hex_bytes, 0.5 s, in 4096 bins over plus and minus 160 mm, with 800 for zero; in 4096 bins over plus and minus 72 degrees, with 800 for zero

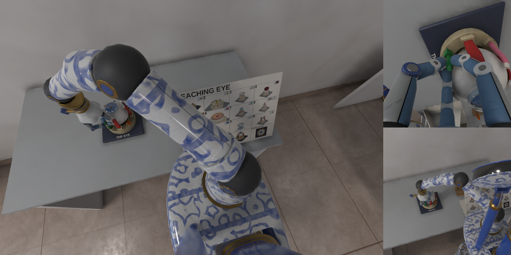R -368 661 344, 6 100 8, 51 -10 85, 11, tips 0 -10 147, 14 7 148, -12 7 148. Base. Head -15 64. Camera 761, 0 90 44, 100 0 0

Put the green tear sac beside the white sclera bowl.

8017FB81A800800800F0F800800800800800800800800800800800800800800
